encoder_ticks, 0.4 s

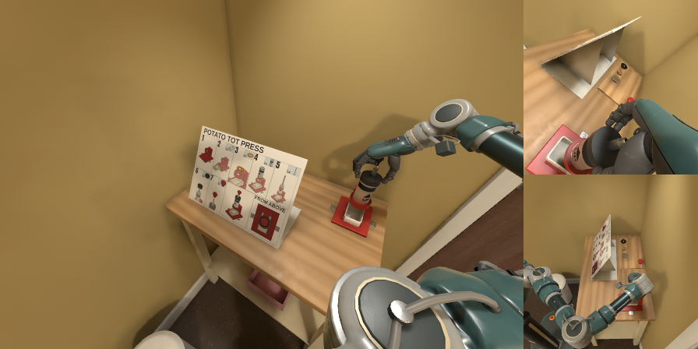R joints 81 129 -78 92 126 -74 -58, 198 -605 196, -1 0 -100, 95 31 -1, 59, tips 15 10 124, 24 84 125, 6 84 126, -10 40 66, -21 39 60. Torso joints 630. Base. Camera 112 -64 562, 57 -52 -64, -68 -73 0
2971,3518,1161,3093,3479,1201,1390,59,15,10,124,24,84,125,6,84,126,-10,40,66,-21,39,60,630,0,0,2048

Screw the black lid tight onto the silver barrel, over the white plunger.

2963,3532,1160,3110,3468,1238,1441,54,15,10,124,24,80,125,6,81,125,-10,41,66,-21,39,60,630,0,0,2048
